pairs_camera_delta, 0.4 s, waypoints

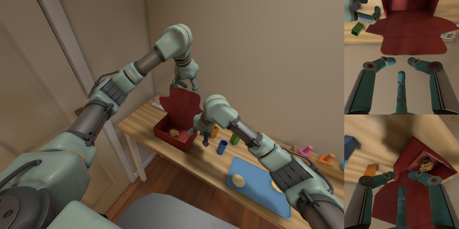R 123 78 655, -10 41 91, -83 -54 15, 36, tips 0 -26 146, 22 13 147, -23 13 147. L 86 -137 614, 30 38 87, -95 9 29, 32, tips 0 24 147, 21 -12 147, -21 -12 147. Base. Head 23 41. Camera 626, 1 -74 -67

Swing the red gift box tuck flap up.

R: position x=+9 y=+3 z=-6 rotation rx=+0.4 ry=-0.3 rz=+0.4 grip=+1 index index_x=+0 index_y=+0 index_z=+0 middle middle_x=+0 middle_y=+0 middle_z=+0 | L: position x=+10 y=+2 z=-8 rotation rx=+0.4 ry=-0.3 rz=+0.4 grip=+1 thumb thumb_x=+0 thumb_y=+0 thumb_z=+0 index index_x=+0 index_y=+1 index_z=+0 middle middle_x=+0 middle_y=+0 middle_z=+0 | base forward=+1 left=+22 turn_left=+2.2
